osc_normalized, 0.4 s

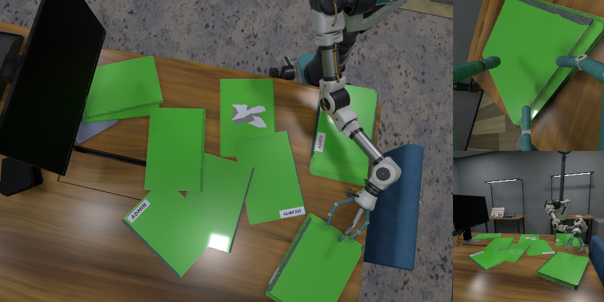R 868 -253 71, 62 -55 -56, -42 37 -83, 96, tips 0 -53 199, 46 26 199, -52 25 199. Base. Camera 810 -702 1418, -24 5 -97, 16 99 1

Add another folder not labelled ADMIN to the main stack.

[-0.070, 0.063, 0.239, 0.077, 0.088, 0.002, -0.08, 0.000, 0.000, 0.000, 0.000, 0.000, 0.000, 0.040, 0.000, 0.003, 0.000, 0.000, 0.000]
